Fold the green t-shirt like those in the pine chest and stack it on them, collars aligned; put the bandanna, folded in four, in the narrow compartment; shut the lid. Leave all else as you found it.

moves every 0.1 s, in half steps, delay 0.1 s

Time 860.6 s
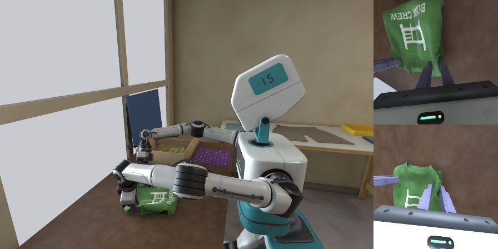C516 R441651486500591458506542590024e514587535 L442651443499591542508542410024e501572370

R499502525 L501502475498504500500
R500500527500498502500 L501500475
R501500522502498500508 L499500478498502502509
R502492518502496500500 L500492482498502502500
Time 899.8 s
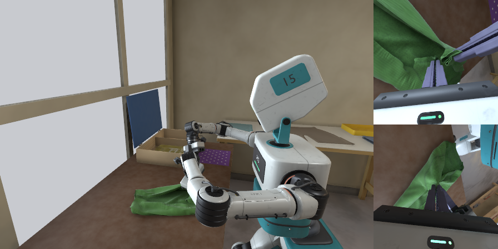C516 R511636480510585448556452432004e556597567 L511651472515588544552455572004e516590368

hold
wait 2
L501508506
L501514512
L501514512
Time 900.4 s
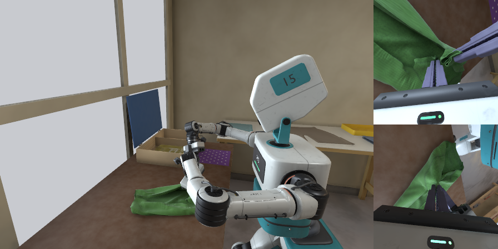C516 R511636480510585448556452432004e556597567 L511653473516588544553455572004e515590370

L500510510
L502506510
L502504510500500500510
L502502508500500500505
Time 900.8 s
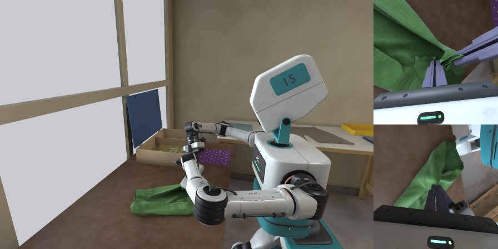C516 R511636480510585448556452432004e556597567 L511655475516588544553455572004e515591372

L503498505500500500512
L503496505
L503496505500500500516
L505496505
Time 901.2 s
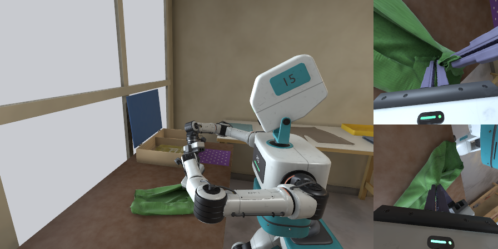C516 R511636480510585448556452432004e556597567 L512654476516588544553455572008e515591373

L505496505500500500518
L506496507
L504496507
L503496505
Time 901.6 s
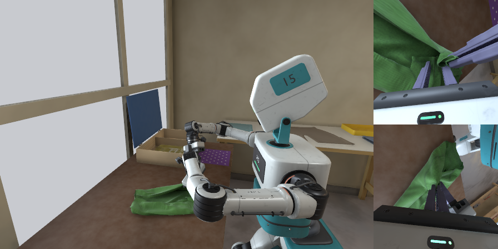C516 R511636481510585448556452432004e556597567 L513654477516589544553455572031e514591374

hold
L503496503
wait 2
L497482497e502482500
L493468489500500502503
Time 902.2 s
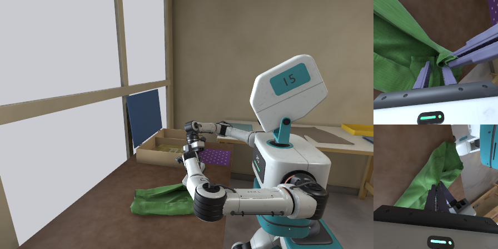C516 R511635481510585448556452432004e556597567 L513653477516588544552455572031e514590374

L490462484
L490462476500498500500
L490464465499488496500
L494466454497478495503
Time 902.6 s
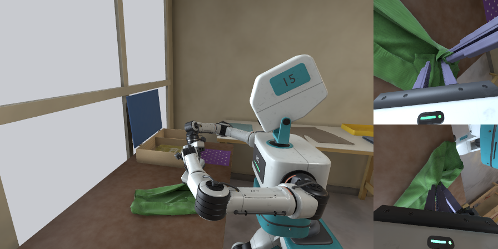C516 R511636481510585448556452432004e556597567 L511646473515588544551455573034e516586370

L499470443494472493500
L502472436494470493500
L503474434494472493500
L503476434495474495500
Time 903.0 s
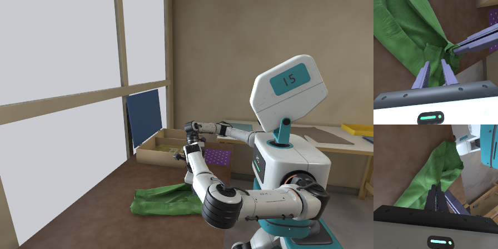C516 R511636480510585448556452432004e556597567 L511639460509589544532455583035e520582358

L504478438493476495503e531478446
L503482440493476495500e531478454
L504484444493478497500
L504486444493480497500
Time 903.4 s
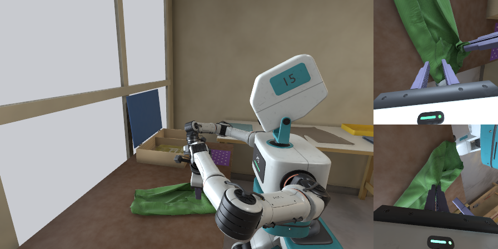C516 R511636480510585448556452432004e556597567 L512634446504591542514458590038e527578347

L504486446493480495500
L505488450493480495500
L503494469496488499503
L502498489498496500500
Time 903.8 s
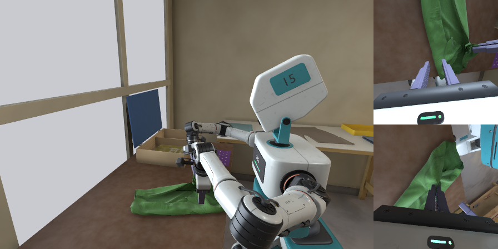C516 R511636480510585448556452432004e556597567 L513631435500593538500462593038e533576338

L500500500
hold
L500500500500500500503
L500502500500500500503
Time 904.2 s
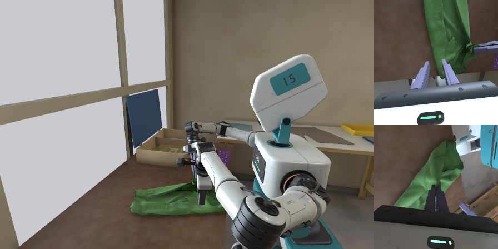C516 R511636480510585448556452432004e556597567 L513631435499593537499463593038e534576337

L500500502500500500503
L500500502
hold
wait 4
R500504482506498499500
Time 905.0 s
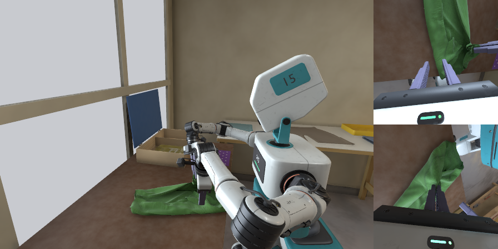C516 R511636480510585448556452432004e556597567 L513631435499593537499463593041e534576337

R500508463510494500500
R499510457515494501500
R499514461515494501500
R500520465510494500500e467486464
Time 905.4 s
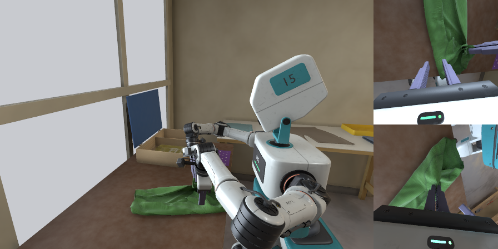C516 R511637474511588455558457431004e550596561 L513631435499593537499463593041e534576337

R499524467508492500500e472492467 Le502496500
R500528471508490500500
R500532473508490500500
R499532478509492502500
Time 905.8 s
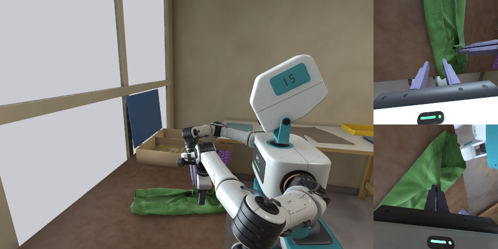C516 R511644466514592464563463431004e541595551 L513631435499593537499463593041e534576337

R498528482509494502500
R499526486509496502500
R498522490511496502500
R499514496
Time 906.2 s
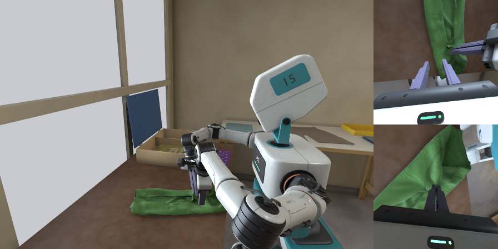C516 R511649463515594470566468432004e538595547 L513631435499593537499463593041e534576337

hold
hold
hold
hold
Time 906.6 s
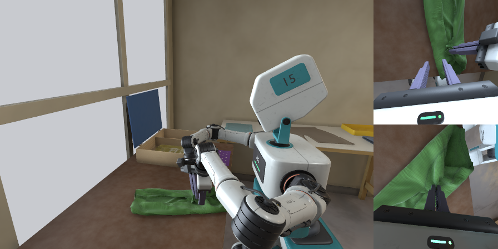C516 R510651462515595473567470432004e537595545 L513631435499593537499463593041e534576337

R500508498509498504500
R500516498520498508500
R500516500523500511500
R500510502521500512510
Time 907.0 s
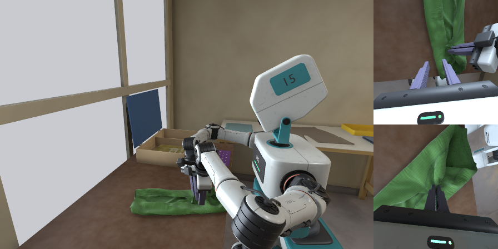C516 R510654462510598484568482429004e535593541 L513631435499593537499463593041e534576337

R502504500514500507506 L500500500
R503502497504500501514
hold
R502500498500500500523
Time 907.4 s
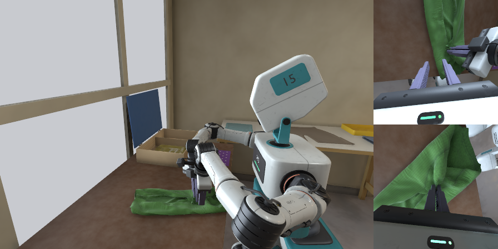C516 R511654462507599490569488428011e534591538 L513631435499593537499463593041e534576337

hold
R503500497500500500509
R503500497
R503498495500500500508
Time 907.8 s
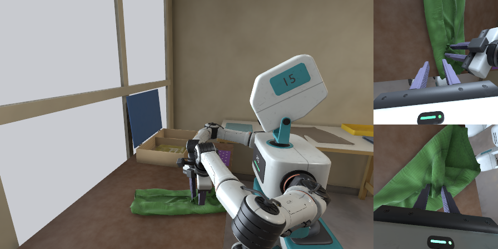C516 R511654461507599490568488428036e534591538 L513631435499593537499463593041e534576337

R503498495
R503500497
hold
hold
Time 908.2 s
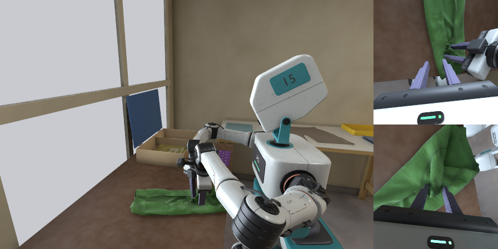C516 R512654460507599490568488428044e534591537 L513631435499593537499463593041e534576337

hold
R500476500 L493500497500496498500
R500452500 L485500495499492496500
R500450498 L483500496501490496500
R500460500500502500500 L483500498501488496500
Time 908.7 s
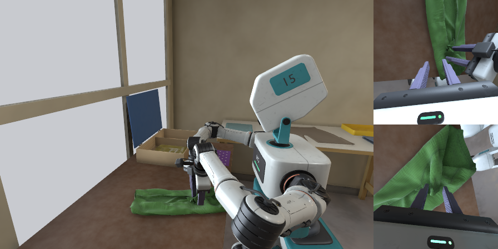C516 R512649460507599490569488428043e534588537 L512631434499593537496463593041e534576337

R498470502497514497500 L482500502501484494500
R495480507495526495500 L481500506500482492500
R489486513495532495500e510490518 L479502507500482492500
R486486518495534495500 L479502505502480491500
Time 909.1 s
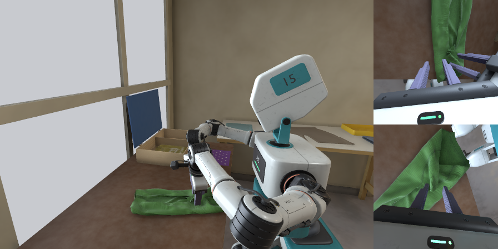C516 R512642461508599488560485422043e535586538 L508631434500593538483463591041e533576338

R481486523494534493500 L477502507503480493500
R477488526494534493500 L477502507501480494500
R474490529495534495500 L477504507500480492500
R472490531495534495500 L475504508502480491503
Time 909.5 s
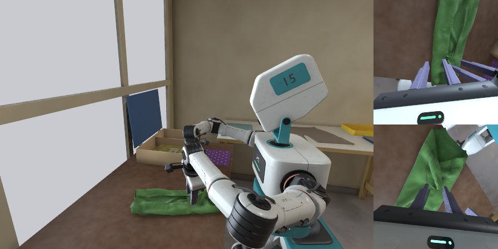C516 R507639466508598481537480409043e537585543 L503632436500592539467463587041e532576340

R470492531495534495500 L473502508502482491500
R468492530495534495500 L473502508500482492500
R467494528495534495500 L475504508501480494500
R466496524495532495500 L475504508503480493500
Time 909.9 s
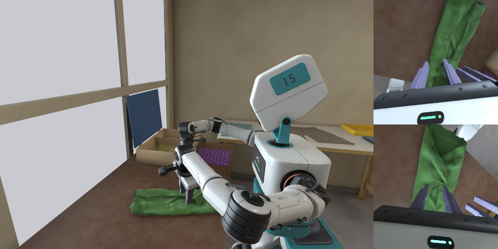C516 R500636473506597475508474404043e541586549 L496633438500592539451466580044e529576344

R467496518495532495500 L473502508502480491500e493496514
R468498513494534493500 L473504508500480492500e493492516
R472498511496534493500 L473502508500482492500
R473498508498532490500 L473502508500482492500
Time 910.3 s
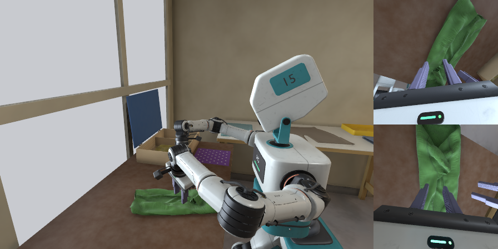C516 R493636477504595470485471406043e542586550 L491633439500592540439468572044e528576346

R473500506499530488500 L476504510500482490500
R473502506499532488500 L476504510500482490500
R471500507499532488500e493492487 L474504512498482492500
R473500506499532488500 L474504512498480492500
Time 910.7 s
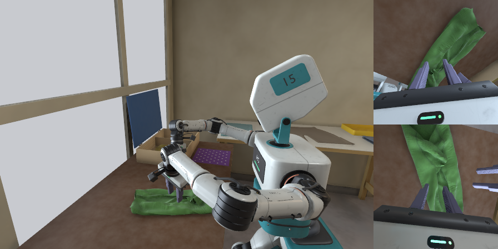C516 R487636478505595468460472413043e540586548 L485634441502592540427474563044e525576351

R473500506499532488500 L474504512500480490500
R473502506499532488500 L474504512500482490500
R473502506499532488500 L474504514500482490500
R473500506499532488500 L474506514498482490500
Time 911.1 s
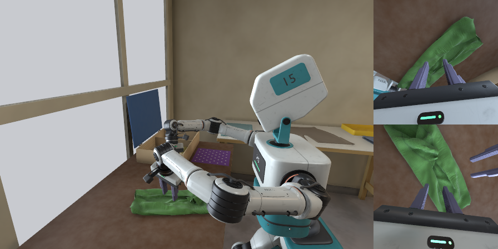C516 R481636480506594466437477426043e538585545 L480635444503592540417480552044e522576356

R472500504499532488500 L474506514498482490500
R470502505499532488500 L475504516500482492500
R470504505499532488500 L475504516500482492500
R472504504500532490500 L473504516500482490500
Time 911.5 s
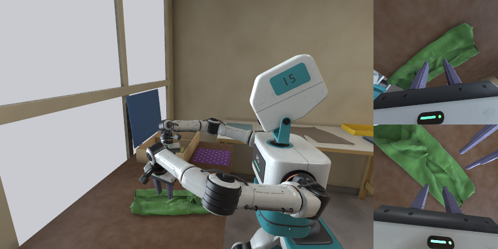C516 R475636481507593464419484444043e536585540 L474636447504592540409487540044e520577363

R472502504500532490500 L473506518500482490500
R470502505499532488500 L473506518498482492500
R472504502499532488500 L473504516498482492500
R472506502499532488500 L473504518500480490500
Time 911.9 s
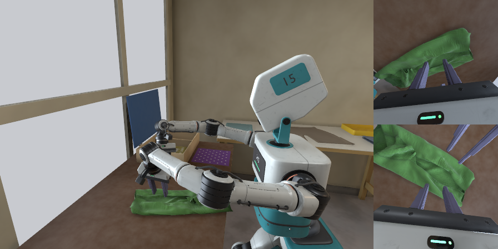C516 R468637482506592462406492466043e533585535 L468637451506592540404495527044e517578371

R470504505499532488500 L474506520500480490500
R470506503499532488500 L474506520498482490500
R469506501499532488500 L471504519498482492500
R474506502500528490500 L473504518500484492500
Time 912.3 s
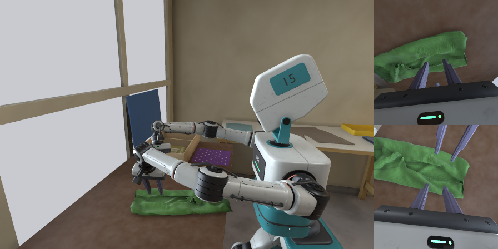C516 R462638482506591460401502490043e530586527 L462638455508591540401503512044e515580381

R484504502501518494500 L484504512501490496500
hold
hold
hold
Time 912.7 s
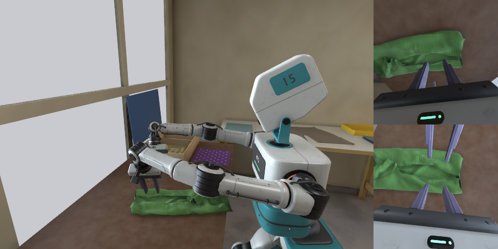C516 R458639482505591459400507504043e529587521 L459639457508591541400507504044e515582387

R498500500 L498500500
hold
B505500502
B517500506
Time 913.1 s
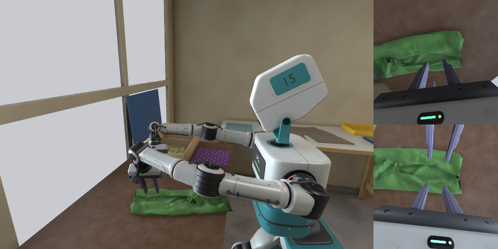C516 R458639482505591459400507504043e529587520 L458639457508591541400506504044e515582387

B532500511
L496504499500500498500 B542501514
B543501514
B534500512
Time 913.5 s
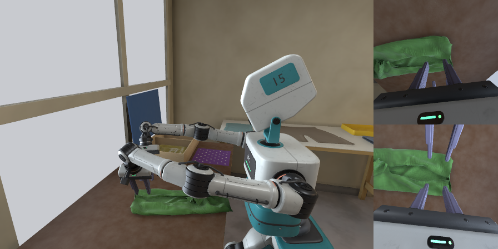C516 R445639479506591459400507501043e514587519 L446639454507591541400507501044e504582386

B518500506
hold
hold
hold
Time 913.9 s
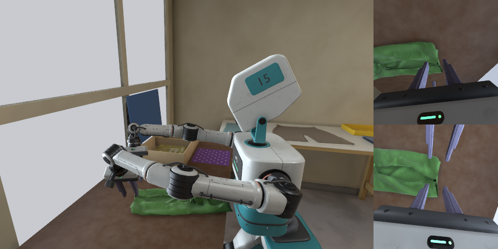C516 R434639477507591459400507499043e503587518 L436639451506591541400507499044e496582385

hold
hold
hold
R502536500502500500500 L502536500498500500500
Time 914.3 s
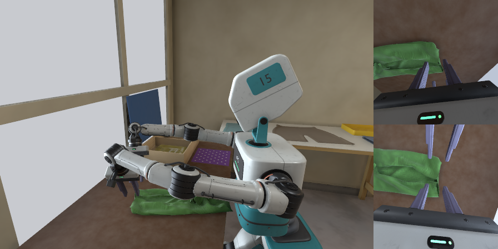C516 R435639477507591459400507499043e504587518 L437639452506591541400507499044e496582385

R504570499504500499503 L503570497496500501503
R504574499504500499500 L503572497496500499500
R504554499504498501500 L502554498496498499500
R502536500 L502538498
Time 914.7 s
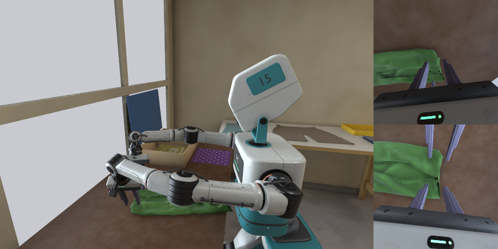C516 R436652476507592462400507499046e504592521 L437651451506592538400507499044e496586383

R500526500 L500526500
R500518500 L500516500
R500512500 L500510500
L500506500
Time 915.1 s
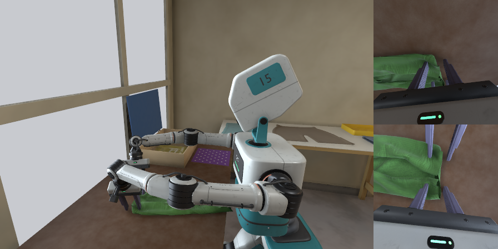C516 R436657476507592463400507498046e504595522 L437657451506592538400507498047e495589383

hold
R500504500500500500492 L500504500500500500492
hold
hold
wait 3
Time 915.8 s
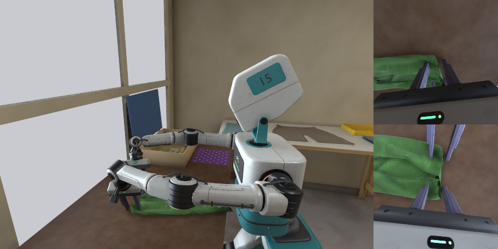C516 R436657476507592462400507498039e504595522 L437657451506592538400507498039e495590383

R498504500500500500492 L498504500498500500493
hold
hold
R498506500500500502494 L498504498500500502492
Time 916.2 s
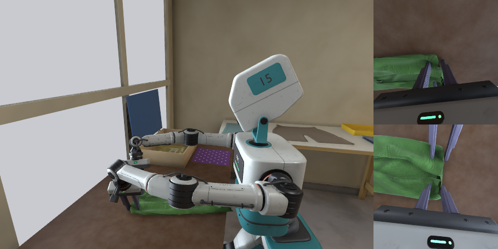C516 R436657476507592462400507498031e504595521 L437657451506593537400507498032e495590384

hold
hold
L498506500
R498506500502500500492 L498506498500500500493
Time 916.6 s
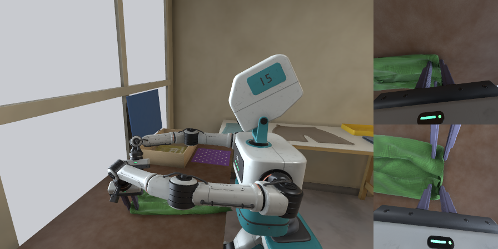C516 R436657476507592462400507498025e504595522 L437657451506592538400507498025e495590383

L498506498
hold
hold
R496506501500500500493 L498506498498500500493
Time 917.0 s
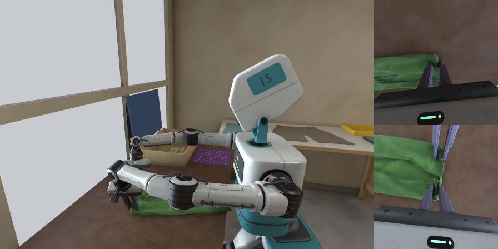C516 R436657476507593463400507498017e504595521 L437657451506592538400507499018e495590383

hold
R498508500
hold
R498508500500500500496 L498508500500500500496
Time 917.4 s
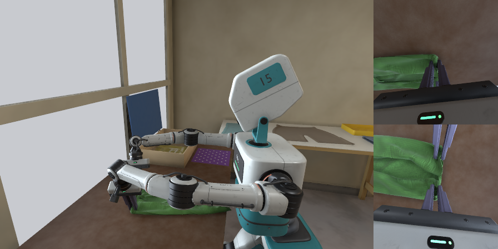C516 R436657476507592463400507498011e503595521 L437657451506593538400507498012e495590384

hold
hold
L500508498
hold
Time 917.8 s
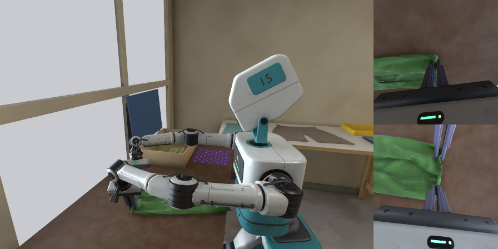C516 R436657476507592462400507498006e503595521 L437657451506592538400507498008e495590384

hold
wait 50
R502494502501500504500 L500492500499500504500
R504478501502500508500 L502478500499500506500
R506468501500502510500 L506468499500500508500
